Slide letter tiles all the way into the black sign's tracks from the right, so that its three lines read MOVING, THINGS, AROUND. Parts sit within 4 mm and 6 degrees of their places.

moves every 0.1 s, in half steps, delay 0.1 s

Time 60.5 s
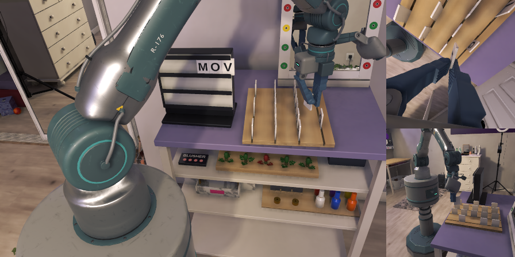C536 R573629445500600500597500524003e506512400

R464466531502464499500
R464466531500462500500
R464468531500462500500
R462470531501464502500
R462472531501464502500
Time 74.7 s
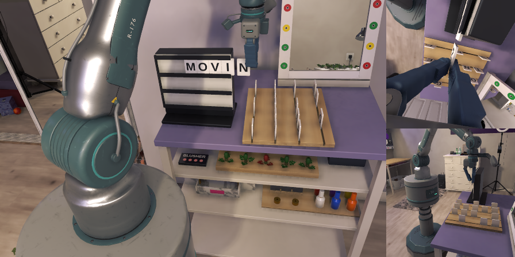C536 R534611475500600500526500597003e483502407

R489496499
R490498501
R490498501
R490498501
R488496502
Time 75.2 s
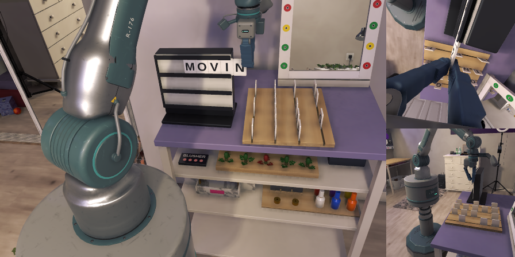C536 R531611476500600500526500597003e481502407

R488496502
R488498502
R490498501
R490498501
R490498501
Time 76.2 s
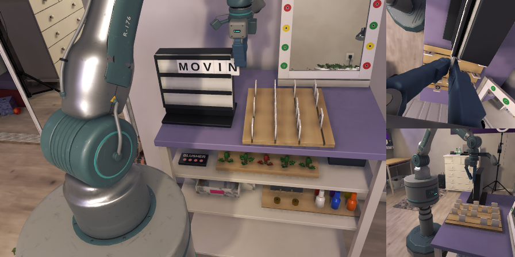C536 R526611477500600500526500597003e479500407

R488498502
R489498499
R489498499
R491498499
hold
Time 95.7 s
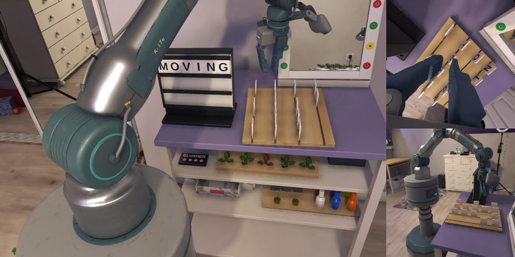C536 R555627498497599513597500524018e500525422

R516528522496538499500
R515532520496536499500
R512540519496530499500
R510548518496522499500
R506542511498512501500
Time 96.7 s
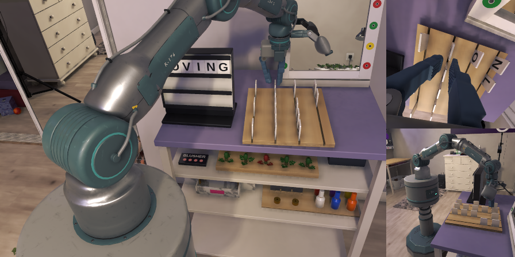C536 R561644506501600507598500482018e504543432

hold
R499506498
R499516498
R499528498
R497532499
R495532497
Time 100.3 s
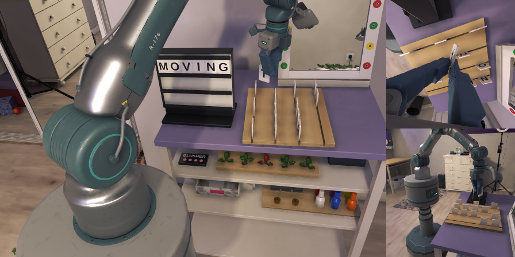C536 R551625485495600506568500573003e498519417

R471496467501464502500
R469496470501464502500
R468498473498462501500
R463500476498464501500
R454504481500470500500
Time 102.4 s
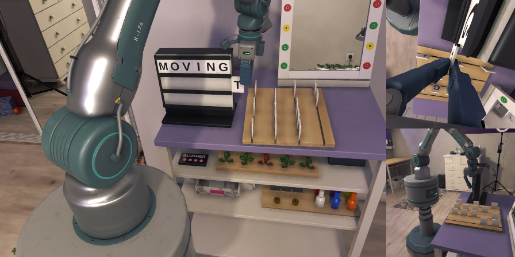C536 R529626477493600503525499597003e486507412

R487498500
R487498500
R487498500
R490498501
R490498501
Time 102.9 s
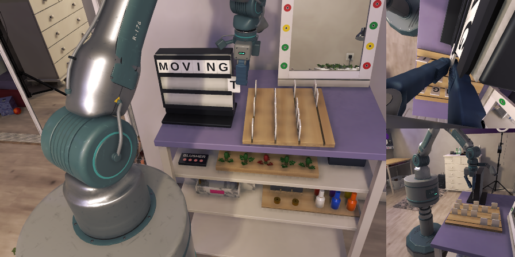C536 R526627477493600503525499597003e485506412

R488498502
R487498500
R487498500
R488498502
R490498501
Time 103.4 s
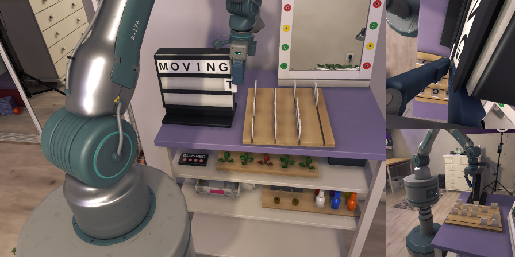C536 R524627478493600503525499597003e484506412

hold
hold
hold
R499498498501500497512
hold
R499498498500500500500
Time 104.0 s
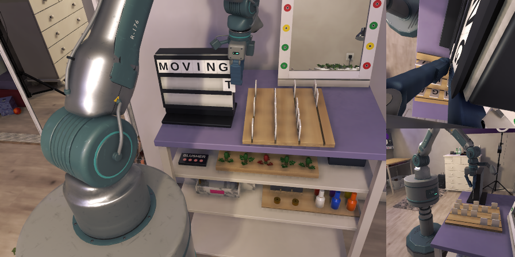C536 R523627478493600503525499597003e483506412

R499498498
hold
hold
R504496499
R515496499
R532494496500502500500
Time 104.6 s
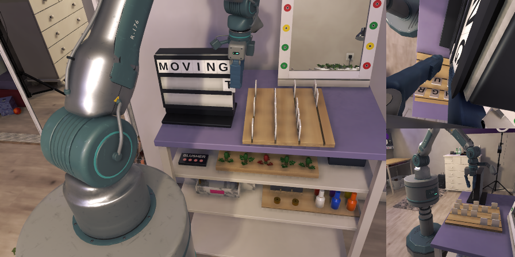C536 R523626478493600503525499597018e483506412

R551492494500506500500
R556492492500514500500
R550494492500526500500
R540494493500534500500
R536496495499538498500
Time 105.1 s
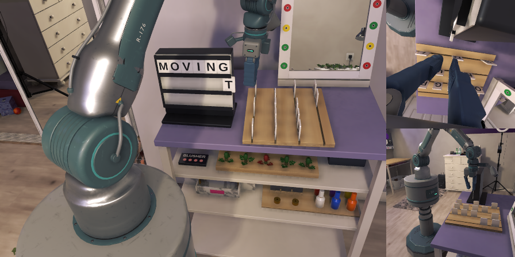C536 R534626477493600503532499595018e489508412

R537496497499538498500
R537498497499538498500
R536498495500536500500
R536498495500536500500
R536500495500536500500
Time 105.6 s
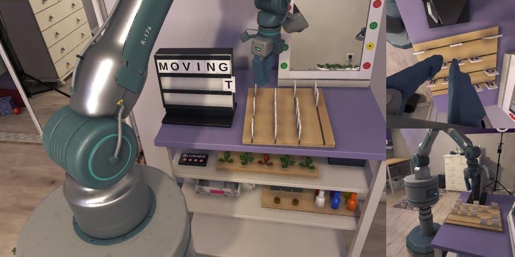C536 R545625476494600505565500576018e494511412

R536502495499538498500
R534502493499538498500
R535504493501536497500
R535506493500536500500
R534508493500536500500
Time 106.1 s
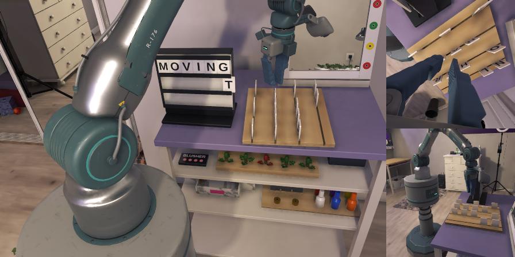C536 R555626475497600507587499549018e498514411

R534508493500536500500
R533512491499538498500
R531514492499538498500
R529516493499536498500
R529518493500536500500
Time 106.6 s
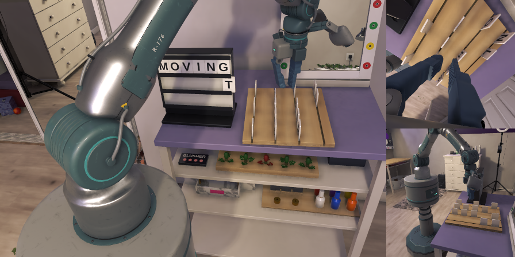C536 R563629473499600507598500520018e503518412

R527520493500536500500
R523530495500534500500
R522540495499528498500
R517542494499518498500
R510532497
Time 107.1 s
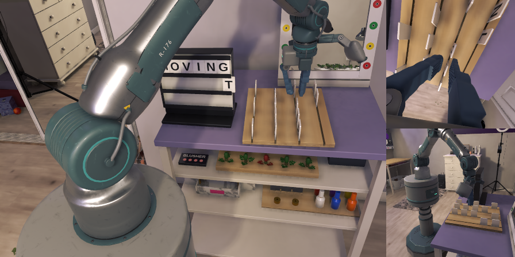C536 R572638472501600507599500485018e508524413

R502518499
hold
R497498499
hold
hold
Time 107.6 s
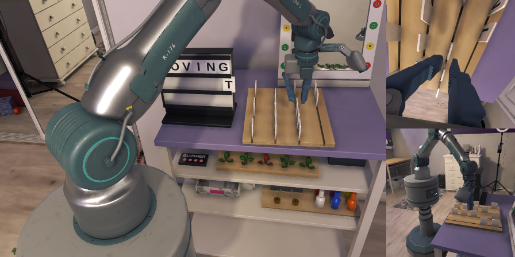C536 R573643471502600507598499482018e510527414

R496508499
R496518499
R494530500503502501500
R494536500
R493534498
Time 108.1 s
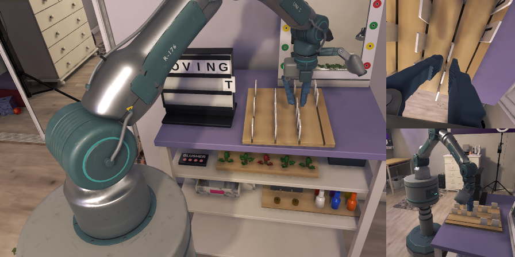C536 R573647472502600508598500482018e511529415

R494526500
R494516500
R496508499
hold
R497498499
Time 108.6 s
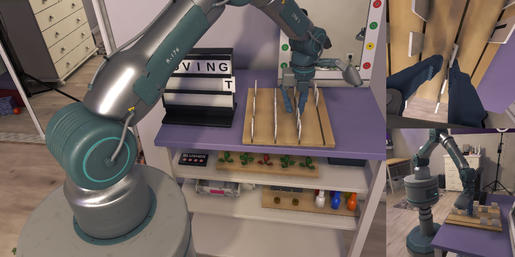C536 R572654472501600508598500481018e512532416

R497498499500500500482
hold
hold
R498496501
hold
hold
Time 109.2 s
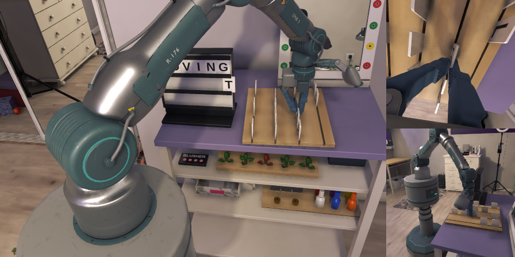C536 R572654471501600508598500481003e512532416

R497496499
R497484499
R497468499
R493450498500496500500
R489442499500490500500
R485446501500478500500
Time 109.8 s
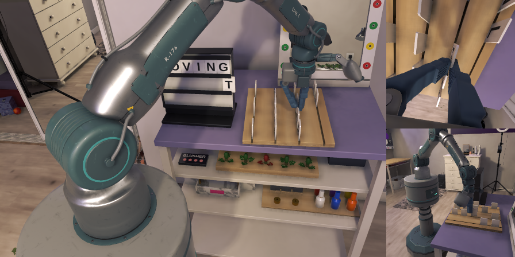C536 R571648471501600508598500482003e511529415

R481460500500468500500
R477470499500464500500
R475472500500464500500
R475474500500464500500
R475476500500464500500
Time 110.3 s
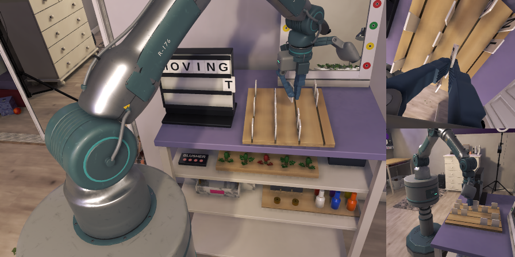C536 R567639472500600508600500506003e506522412

R472478499501464502500
R472478499501464502500
R472478499500464500500
R470480499500464500500
R470482499498464501500
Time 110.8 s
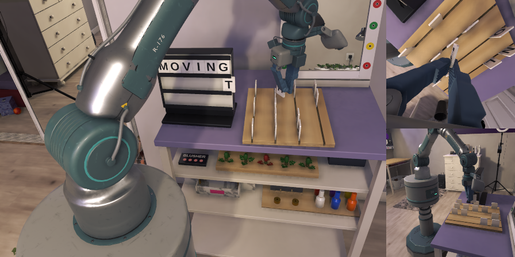C536 R560633472496600507591500542003e503517411

R471480501500464500500
R468482500500464500500
R468484500500464500500
R468484500500464500500
R468486500501464502500
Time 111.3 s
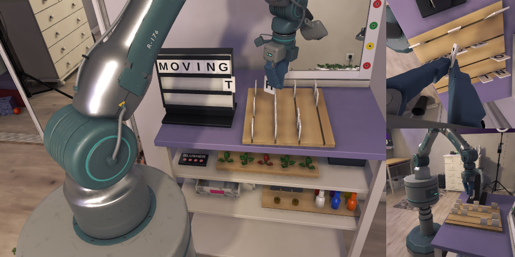C536 R552629472495600505571500570003e498514411

R466490500501464502500
R467490502500464500500
R467492502500464500500
R465494503500464500500
R460496507500468500500
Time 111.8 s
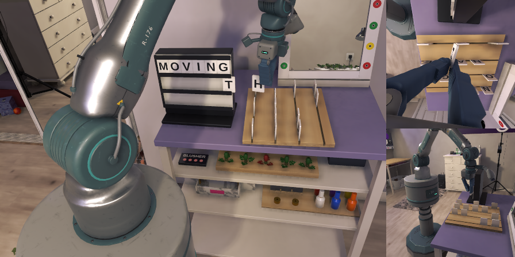C536 R544626472493600503544501590003e494510411

R454498508500474500500
R461500509500486500500
R473502507
R486500502
R494498500
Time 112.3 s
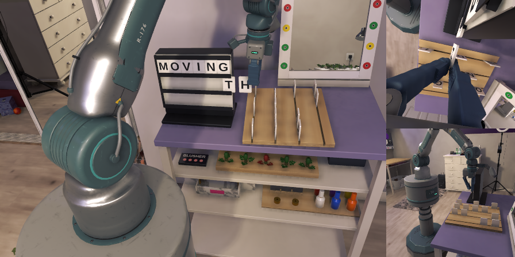C536 R535627475493600501526501596003e489509412

R497498499500498500500
hold
hold
R499496498
R498496501502502499500
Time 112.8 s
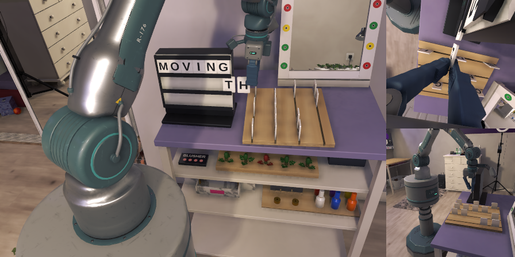C536 R534627475493600501525501597003e489509412

R496494501504502501500
R492496501
R489496499
R488498502
R488498502
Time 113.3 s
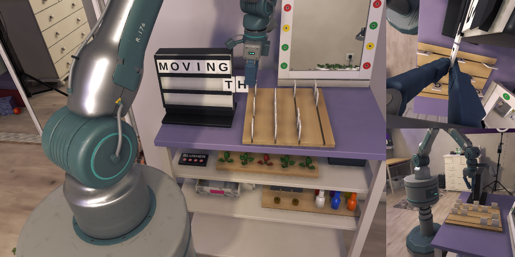C536 R533626476492600503526499596003e488508412

R488498502
R488496502
R488496502
R488498502
R488498502
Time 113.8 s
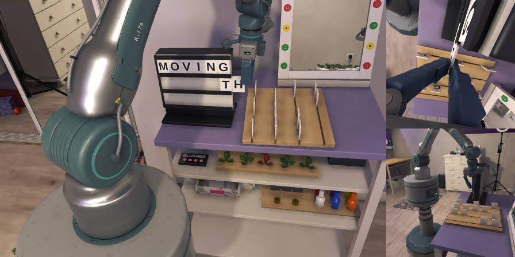C536 R530626476493600503526499597003e487507412

R490498501
R489498499
R487498500
R487498500
R488498502
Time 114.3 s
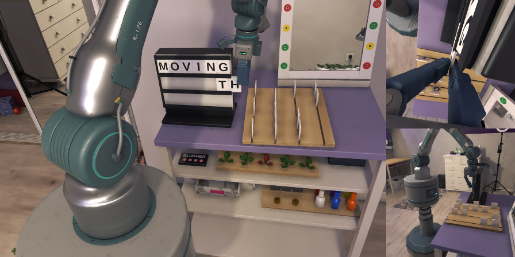C536 R527627477493600503526499596003e485507412

R490498501
R490496501
R487496500
R487498500
R488498502
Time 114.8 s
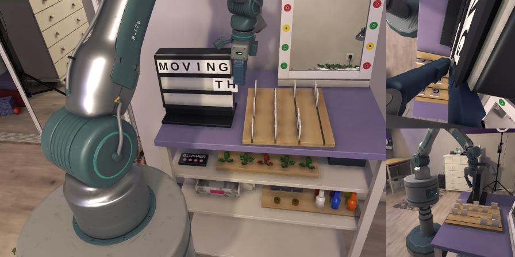C536 R524627478493600503526499597003e484506412

R490498501
hold
R497496499
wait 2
R499498498500500500512
hold
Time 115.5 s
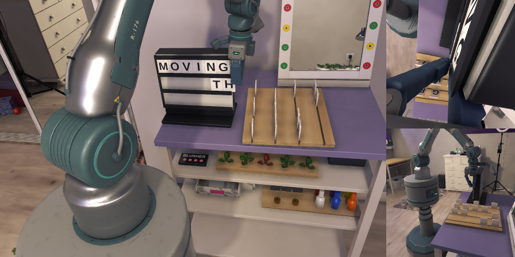C536 R523627478492600503526499597003e483506412

hold
hold
hold
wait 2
R508496498
R520494498
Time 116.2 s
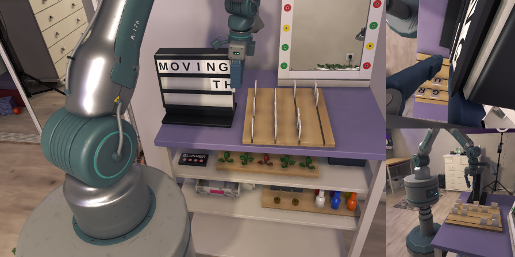C536 R523627478492600503526499597018e483506413

R533494491500502500500
R539492485500506500500
R535494478500518500500
R529494472500530500500
R520498470499536498500
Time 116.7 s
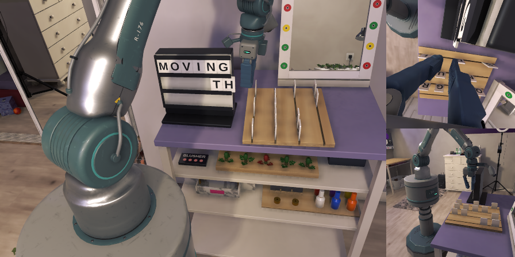C536 R532626475492600503535500594018e487507411

R514498472499536498500
R508500472500536500500
R508500472500538500500
R505502471499538498500
R503502470499536498500
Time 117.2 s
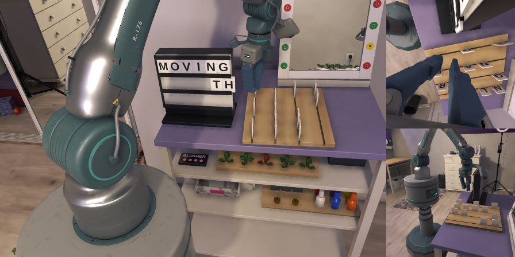C536 R535626468494600506565499576018e488504407

R501504470498536501500
R501504470498538501500
R499506471500538500500
R495506470500536500500
R495508470500536500500
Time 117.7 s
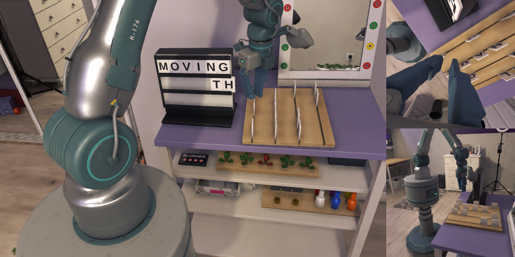C536 R536628460496600507587500550018e487502403

R495510472499536498500
R493512473498538501500
R494512475498538501500
R495514477500536500500
R492516475500536500500
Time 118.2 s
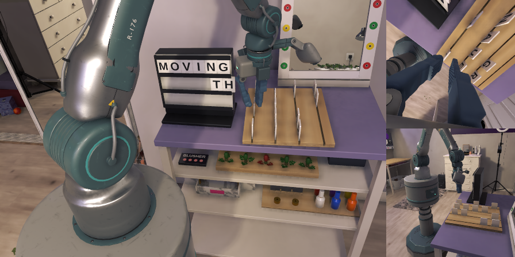C536 R535631453499600508599500517018e487500400

R493518477498536501500
R493520479498536501500
R493528479500532500500
R493536479499524498500
R493534485499514498500
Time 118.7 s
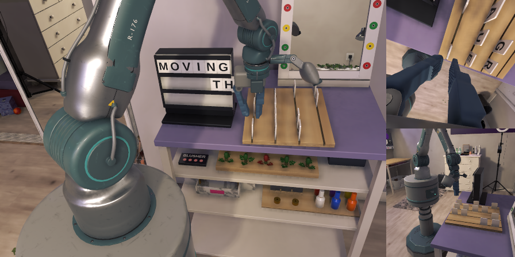C536 R533637448501600508599500488018e488500399

R496526493
R497512497
hold
hold
R498508501
R497518503
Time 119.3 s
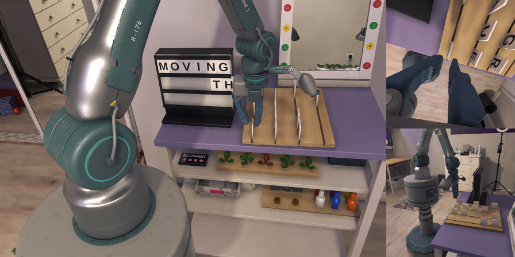C536 R533643446502600507598500481018e490502401

R495530504501500502500
R494534502
R496532499
R495524497
R495516497
